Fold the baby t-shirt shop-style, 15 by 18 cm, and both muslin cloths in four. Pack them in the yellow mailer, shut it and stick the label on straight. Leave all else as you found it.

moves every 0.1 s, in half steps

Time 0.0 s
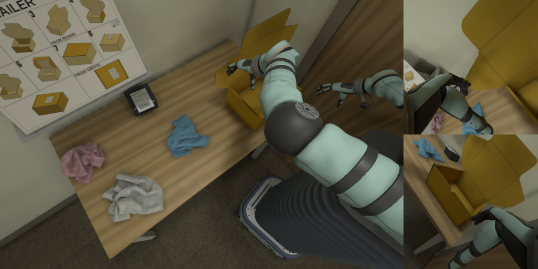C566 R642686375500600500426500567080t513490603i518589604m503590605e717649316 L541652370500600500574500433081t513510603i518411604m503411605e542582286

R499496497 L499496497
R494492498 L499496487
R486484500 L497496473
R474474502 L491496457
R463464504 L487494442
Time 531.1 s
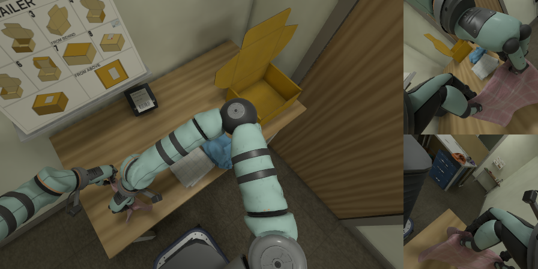C566 R447682266500600500419500441001t513526605i518540605m505539606e527613309 L431682287500600500424500435001t514475605i521463604m504460605e407589219

R502498497 L499498497
hold
hold
hold
hold
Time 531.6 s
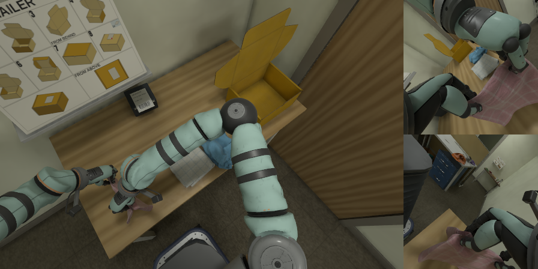C566 R447682266500600501419500441001t513526605i518540605m505539606e527613309 L431682287500600500424500435001t514475605i521463604m504460605e407589219

hold
hold
hold
R496498495498500503500 L498496496498500503500
R493498493494502508500 L495496494495500507500
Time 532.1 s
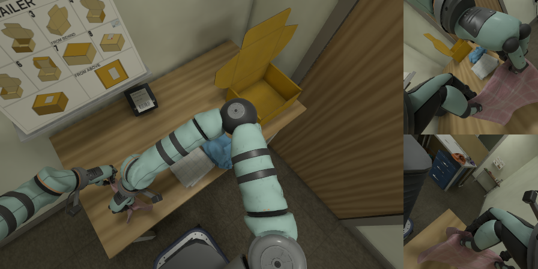C566 R446682266499600500419499441001t513526605i518540605m505539606e527614309 L431682287499600500424499435001t514475605i521463604m504460605e407589220

R493498493491502513500e508516503 L491498492494498508500
R493498493490500515500e514524505 L491498492490498510500
R493500493489500516500e514534505 L493500493489498512500
R495502494487500518500 L495500494491498513500
R496502495487500518500 L496502495492500511500e524500514
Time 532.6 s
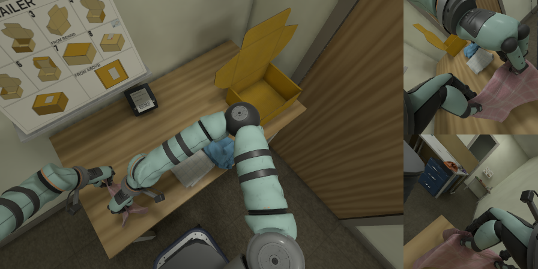C566 R444683264485598489420482443001t513526605i518540605m505539606e531620311 L428683285490599491426486434001t514475605i521463604m504460605e414586222

R499502497489500516500 L498502496490498510500
R499504497489502516500 L499504497489498512500e526504515
R502506497489502516500 L501504498491498513500
R504510498487500518500 L504506501492498511500
R506514499489500519500 L506512502490500510500e528516519
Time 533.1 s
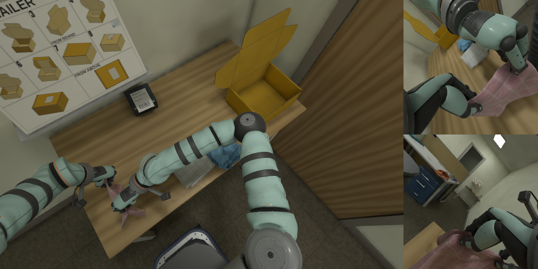C566 R443684264472594479423465446001t513527605i518540605m505539606e539634311 L428684285480597483429474435001t514475605i521463604m504460605e422586226

R510522502490500518500 L509522504489500512500e523528523
R514530507489500516500 L513530506492500511500e523534526
R516532509491500513500 L516530509494500508500e517534521
R519530508493500510500 L519528508495500507500i496507497e509536518
R519526508 L519524508e506534516
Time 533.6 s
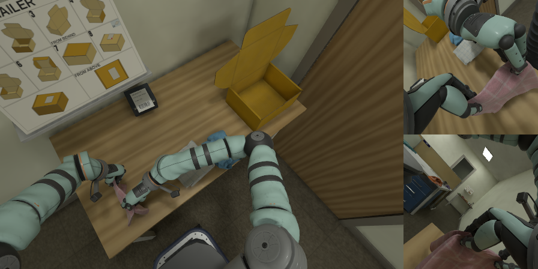C566 R446692266459586470430449450001t513527605i518540605m505540606e550654306 L431691287472592474432462438001t514475605i521463604m504460605e427593232

R519522511 L519522511501500498500e495534511
R519518511503500499500 L521520512e493534510
R519520511502500497500 L521522512504500498500e495534511
R521520512503500495500 L521520512505500496500e491532506
R521520512503500495500 L519518511505500496500e490534508
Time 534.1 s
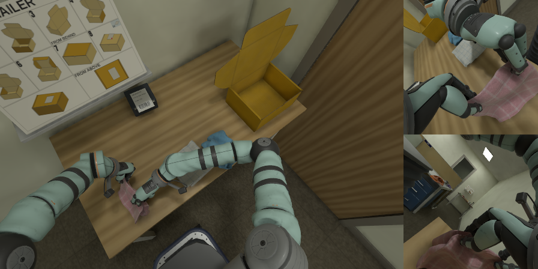C566 R452698270459586470430449450001t513527605i518540605m505540606e556657303 L437698291472593475431463437001t514475605i521463604m504460605e426602235

R521520512503500495500 L519520511505500496500e489534505
R519520511503500495500 L519520511505500493500e491538506
R520522509503500495500 L519520511505500493500e490542508
R521520512 L519518511505500496500e493540507
R521520512502500497500 L520522509505500496500e497538505
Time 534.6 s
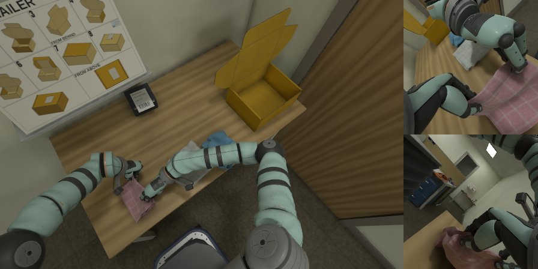C566 R458705275462588473428453449001t513527605i518540605m505540606e560659302 L442705296477595479430468436001t514475605i521463604m504460605e424611236

R521518512503500495500 L521520512505500496500e497542505
R519520511505500493500 L521520512505500496500e498542503
R519520511505500493500 L519518511505500493500e501542506
R521518512505500493500 L519518511505500493500e505538503
R521520512505500493500 L519520511505500496500e511538505
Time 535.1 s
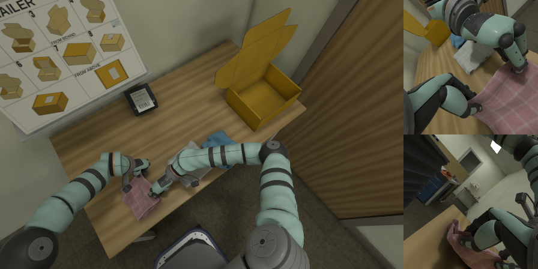C566 R464712279467591476425459447001t513527605i518540605m505540606e563658301 L449712300481597482429474435001t514475605i521463604m504460605e424621237

R521520512505500493500 L522520510505500496500
R521518512505500493500 L522520510505500496500
R521518512505500493500 L521518512505500496500
R521518512506500492500 L522518510503500495500
R521518512506500492500 L521516512503500495500
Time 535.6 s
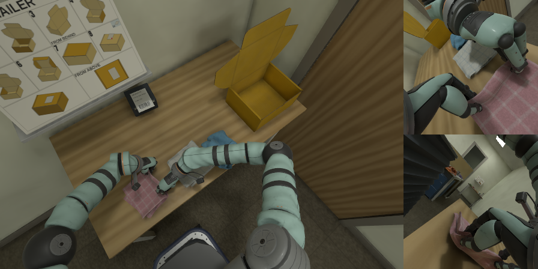C566 R470718284473594480423466446001t513527605i518540605m505540606e566658300 L455718305485598486428479434001t514475605i521463604m504460605e428630238

R521516512505500493500 L521514512505500496500
R518512510503500495500 L519512508
R513506506502500497500 L513508506503500499500e512532496
R506502502 L506502502
R501498498
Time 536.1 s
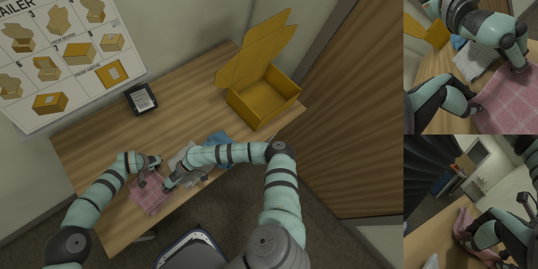C566 R474722287476596483422471445001t513527605i518540605m505540606e567657300 L459722308486598488427482434001t514475605i521463604m504460605e432637238

hold
hold
L501496496
hold
hold
R498496496
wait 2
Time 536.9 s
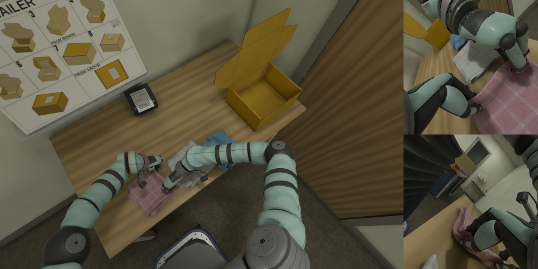C566 R474722287476596483422471445001t513527605i518540605m505540606e567657300 L459722308486598488427482434001t514475605i521463604m504460605e432637238

hold
R493492495 L493490495
R486484493499500502500 L486482493499500502500
R476476488497500505500 L478474490496500502500
R470472487498500506500 L473470486496500502500
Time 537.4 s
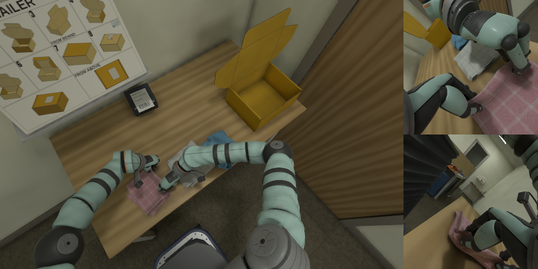C566 R471719285475595481422469445001t513527605i518540605m505540606e565657301 L456719307486598487428480434001t514475605i521463604m504460605e429633238

R468468487498500506500 L470466487498500503500
R469468486497498505500 L471466485498500503500
R471470482497500505500 L473466483496500502500
R472468481497500505500e482494509 L474466482496500502500
R473468479498500503500e479488512 L475466480
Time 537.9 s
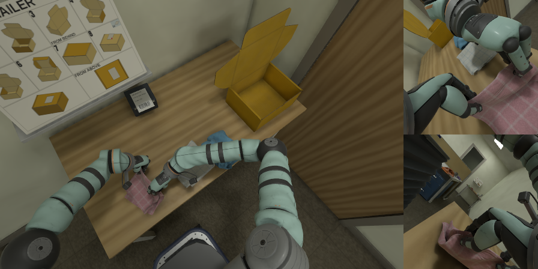C566 R462710281470593478424463446001t513527605i518540605m505540606e561656303 L448710303483597484428477434001t514475605i521463604m504460605e422623236

R472468478 L473466479
R472468478 L473466479
R473470476 L473466479
R473470479 L475466480
R473468479 L475466480
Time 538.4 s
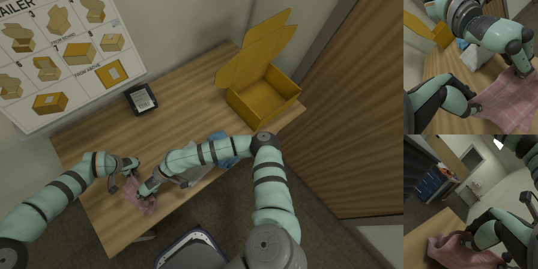C566 R455703276470593478424463446001t513527605i518540605m505540606e554652306 L441701298483597484428477434001t514475605i521463604m504460605e415613233

R473468476 L474466477
R473466476 L474464477
R473464479 L476464478
R473462479502500497500 L475462480
R475462480e462458513 L475460480501500498500
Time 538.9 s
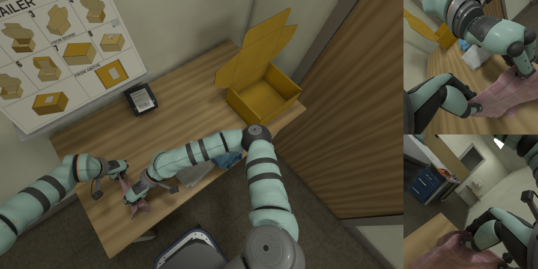C566 R447694270471593479424464446001t513527605i518540605m505540606e546645309 L434692292483597484428477434001t514475605i521463604m504460605e409604227

R475460480502500497500e463456511 L475458480
R474460477503500495500e463464508 L475462480501500498500
R474464477503500495500e462468505 L476466478501500498500
R473472479502500497500 L473472479
R470482477 L470482477
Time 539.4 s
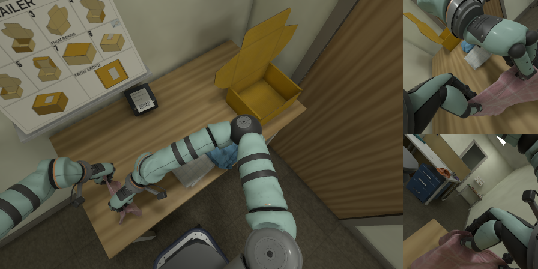C566 R440685265474595481423468445001t513527605i518540605m505540606e536634311 L427683287484598486428479434001t514475605i521463604m504460605e402597220

R465490470 L463490472
R460492467 L458492469
R458494466501500503500 L457494468497500501500
R462494471499500504500 L462496471496500502500
R475498480495500507500 L475498480497502505500
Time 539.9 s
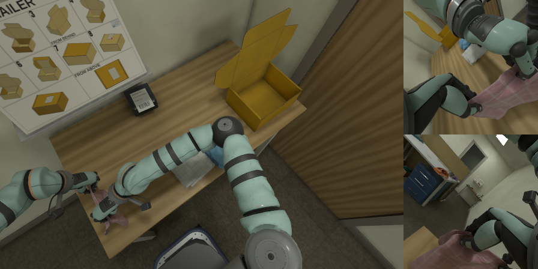C566 R429684257473594480423466445001t513527605i518540605m505540606e524634309 L416683279483597484428477434001t514475605i521463604m504460605e396595212

R490502490494500508500 L490502490495500507500
R500512500494500513500 L500512500492500509500
R505526506491500516500 L504522505490500510500
R511534508489500516500 L509532508492500511500
R516534509491500513500 L515534510493500510500
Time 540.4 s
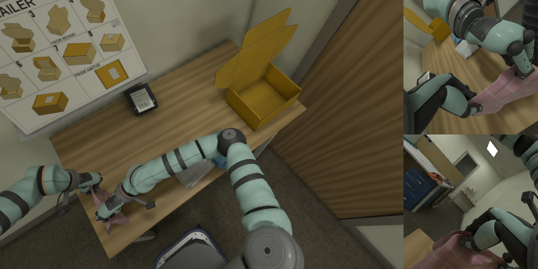C566 R430691258462588472428453448001t513527605i518540605m505540606e528648307 L416689280475594477430466437001t514475605i521463604m504460605e400596217

R521532512493500510500 L521532512495500507500
R527528514495500507500 L527528514497500505500
R530522516 L532520517
R532516520 L534514521
R534514521 L536512522
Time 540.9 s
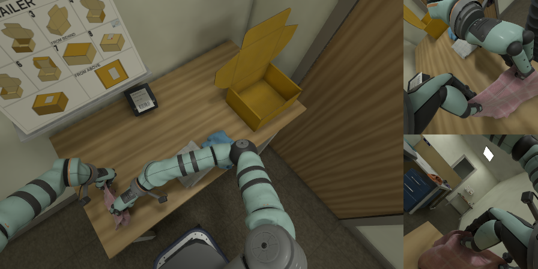C566 R436697263458586470430449450001t513527605i518540605m505540606e540660303 L422695285473593474431463438001t514475605i521463604m504460605e407602226

R536512522 L536512522
R537508521 L536508522
R535506520 L535506520
R527504517e526502498 L529502515
R519502511e517498500 L519500511
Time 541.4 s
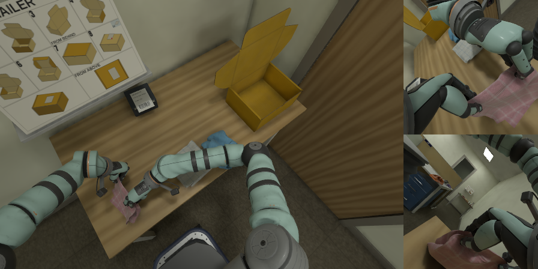C566 R446700270458586470430449450001t513527605i518540605m505540606e550662302 L432699292473593474431462438001t514475605i521463604m504460605e414607231

R509500504500500500500 L509498504
hold
hold
hold
hold
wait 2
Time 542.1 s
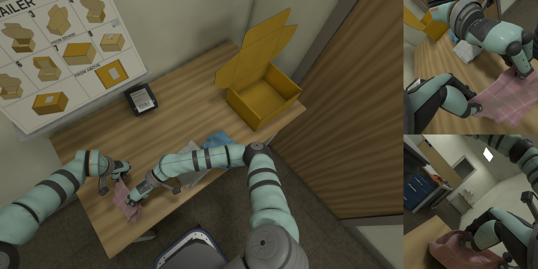C566 R447700270458586470430449450001t513527605i518540605m505540606e551662302 L433699293473593475431463437001t514475605i521463604m504460605e415607232

hold
hold
R504500501 L503500499
R510502507501500498500 L509504504501500498500
R518506513502500497500 L515510510502500497500
R523510516503502495500 L518514513505500496500
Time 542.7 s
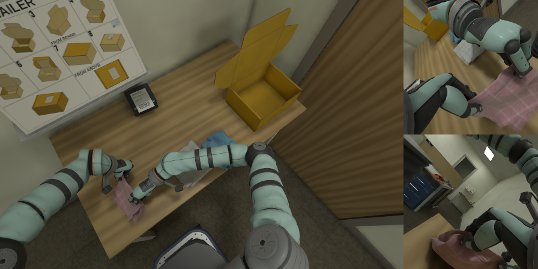C566 R449702273460587471429450449001t513527605i518540605m505540606e553662301 L435701295474594476431465437001t514475605i521463604m504460605e416610233

R523512516503502495500 L521514512505500496500
R523514516503500495500 L521514512505500496500
R522514513503500495500 L521516512505500496500
R522514513503500495500 L521516512505500496500
R522516513503500495500 L519518511503500495500
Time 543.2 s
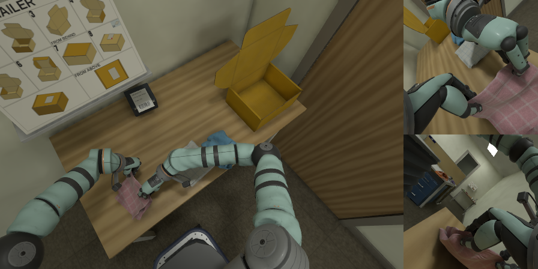C566 R455706278463589474427455448001t513527605i518540605m505540606e558661301 L440705299477595479430469436001t514475605i521463604m504460605e419616235

R521518512503500495500 L519518511503500495500
R521518512505500493500 L519520511505500496500
R521518512505500493500 L521520512505500496500
R519520511505500493500 L520520509505500496500
R519520511505500493500 L520520509505500496500
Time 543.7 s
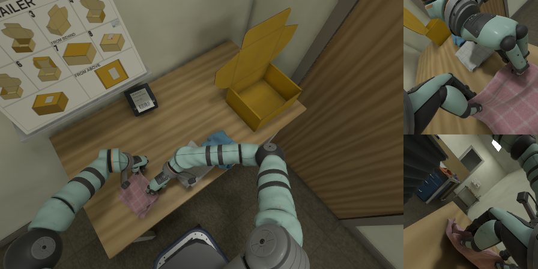C566 R462713282468592478425461447001t513527605i518540605m505540606e561661300 L447713303481597483429475435001t514475605i521463604m504460605e423624237

R519518511505500493500 L521520512505500496500
R519518511505500493500e503494502 L521518512503500495500
R521518512505500493500e503492502 L521518512503500495500
R521516515505500493500 L522518510505500496500
R522514513506500492500 L524516512505500496500
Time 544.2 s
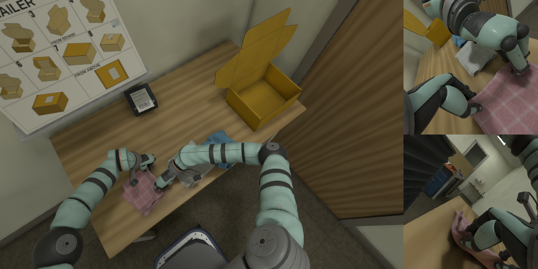C566 R468719287474595481423468445001t513527605i518540605m505540606e563660300 L453719308485598486428480434001t514475605i521463604m504460605e429634238

R522514510506500492500 L522514513505500496500
R518512510 L516512509e522542496
R513506506502500497500 L512508504504500498500e515534496
R506502502502500497500 Le511520498
hold
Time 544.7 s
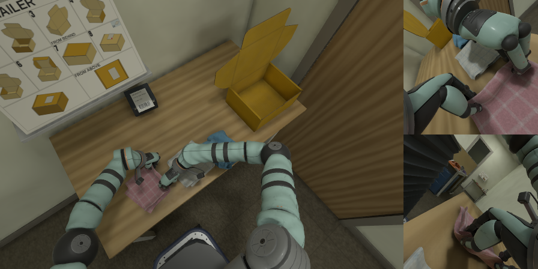C566 R471722289478596484422473444001t513527605i518540605m505539606e564659300 L456722311487598488427483434001t514475605i521463604m504460605e434642237

hold
hold
hold
R501494498t501517495 L501494498
R503492499t501512496i499496498m499500498 L503492499500498500500t500488496i497501499m499499499
R503492499t500501499i500509501m499511500 L504492498t499498499i498489502m499489501
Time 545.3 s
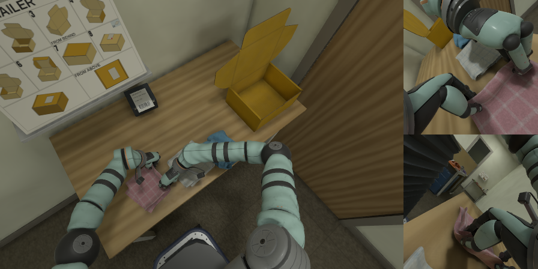C566 R472721290478596484421473444001t513527605i518541605m504541605e565658300 L457721311487598488428483433002t513475605i520462604m504459605e435643237

R503492499t500494499i500515500m499515500 L504490498501498498500t499504500i498479503m499481501
R504490501501502498500t500491500i500520501m499518500 L504488498t500506500i499478501m500483500e494502501
R504490501i500514500m500512500 L506488499501498498500e496504499
R503490502t500496501i500507500m500506500 L506490499500496500500i499493499e501504498
R503488502t500499500i500501500 L504490498t500501500m500499500e503502499
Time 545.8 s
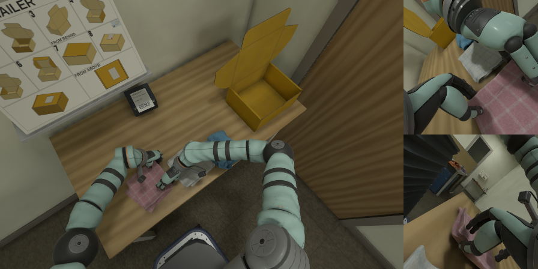C566 R473719291478596485421473445027t513519605i518560605m504559605e566657301 L458719312488599488429483431027t513480605i518441606m503441605e434642237

R504490501i500499500 L504490498501498498500e503504499
R503494499501500498500
R501496498 L501494496
R499496497
hold
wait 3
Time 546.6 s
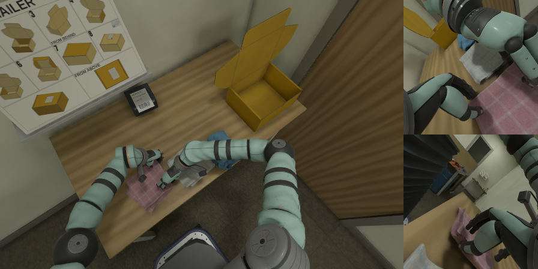C566 R473719291479597485421474445026t513520604i518559605m504559605e566656301 L459719313489599489430484431027t513480605i517441606m503441605e434642237

L500496493
hold
hold
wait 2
Le510492502
Le515484506
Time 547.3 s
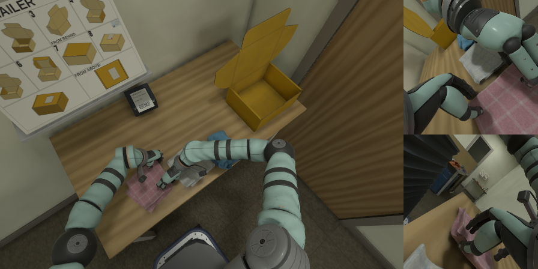C566 R473719291479597485421474445026t513520604i518559605m504559605e566656301 L459719312489599489430484431027t513480605i517441606m503441605e434641237

Le517486504
Le519490504
Le520490502
R499492497500502500500t500496500i500504500m500504500 L499490494t500503500i500497499m500497500
R499476497501504498500t500490500i500510500m500510500 L499474494501496498500t500509500i500492499m500491500
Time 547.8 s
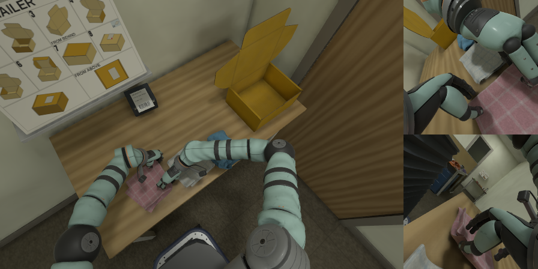C566 R473718291479597485420474445027t513519604i518559605m504559605e566656301 L459718312489599489430484431027t513480605i517441606m503441605e437636239

R501458496505508496500t500487500i500513500m500513500 L496458492504492498500t500513500i500487500m500487500
R502448497505512493500 L492444490506490495500
R502446497503516492500 L489442485507486493500
R502456497503520492500 L484454477506480495500
R505468496503524492500 L480466469504476498500
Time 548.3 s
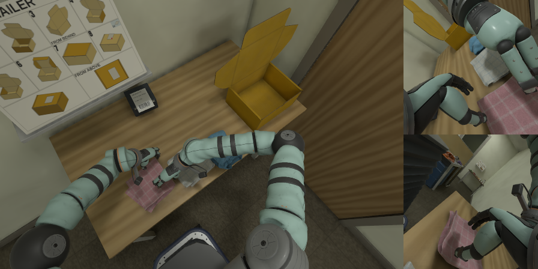C566 R474706291483598491412481456052t513507604i518572605m504572605e569644304 L456706310494600493439491422052t513493605i517428606m503428605e428617238

R504474498503526492500 L474474460504474498500
R504476498503528492500 L473476452504474498500
R503480495503528492500 L470480445502474497500
R502484494501526491500 L471484443502474497500
R502488494501526491500 L476490447502474497500
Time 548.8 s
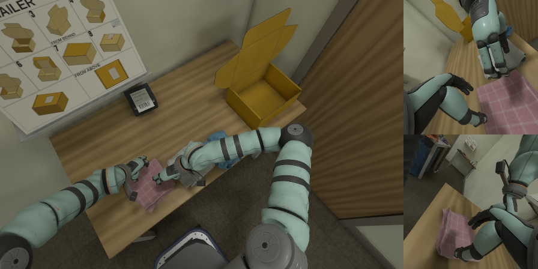C566 R475701291489599498403489479053t513507604i518572605m504572605e571636305 L449701297498600496460496408053t513493605i517428606m503428605e425600233

R501492496502528494500 L480494447503476499500
R499496494502528494500 L487496449503476499500
R498498492500528493500 L492496448503476499500e506476492
R494496491499528494500e489514502 L494498445500478500500e500482493
R491496489499528494500 L498498443500478500500e496486492
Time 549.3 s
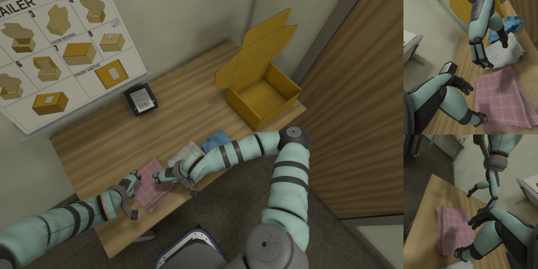C566 R475701290495600500400495505053t513507604i518572605m504572605e570640305 L446700283499600498482498402053t513493605i517428606m503428605e426591231

R492498487499528494500 L501496442503476499500e487490491
R492498487499526494500 L503498443503478499500e483500493
R492496490501520496500 L505498455502482501500e482502495
R493496493501514496500 L504498469500488500500e485506497
L503498485e491504499
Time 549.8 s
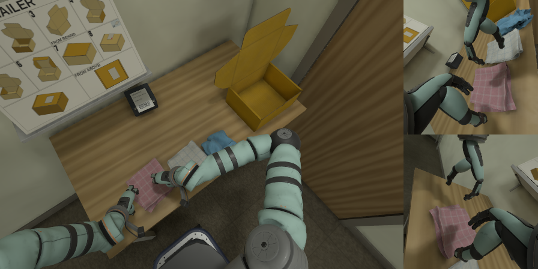C566 R474701288499600501403499525053t513507604i518572605m504572605e566644305 L447700271499600500500500400053t513493605i517428606m503428605e421590228

R499498497500502500500 Le497504501
L499498497
hold
hold
hold
L500498500
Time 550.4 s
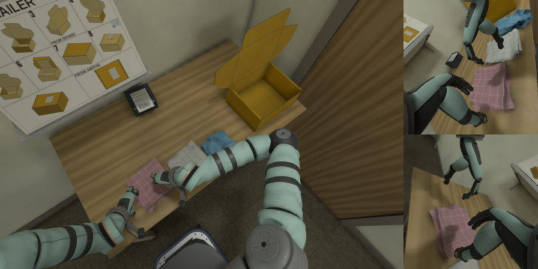C566 R473701288500600500404499527053t513507604i518572605m504572605e565645305 L447700270500600500501500400053t513493605i517428606m503428605e421590228

hold
hold
L505504496500494500500t500498500m500501500
L512510494500486500500t500493500i500505500m500507500e505520511
L518516491500478500500t500488500i500510500m500512500e498532513
